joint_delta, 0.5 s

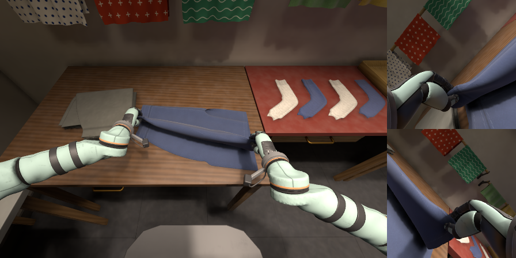R joints 15 53 -41 139 5 -85 95, 429 -201 856, 50 -1 -87, 87 1 50, 0, tips 15 38 102, 19 49 105, 4 46 104. L joints 42 58 -58 113 7 -70 107, 556 214 829, 50 0 -86, -86 0 -50, 1, tips 15 -36 102, 17 -51 106, 3 -49 105. Torso joints 219. Base. Head 0 46. Camera 151 0 1332, 58 0 -82, 0 -100 0

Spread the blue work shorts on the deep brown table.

R601502561478662457464500t503528482i497477488m500490495 L557502498471566512470499t503473484i499524488m501512494 B500500500 E500499
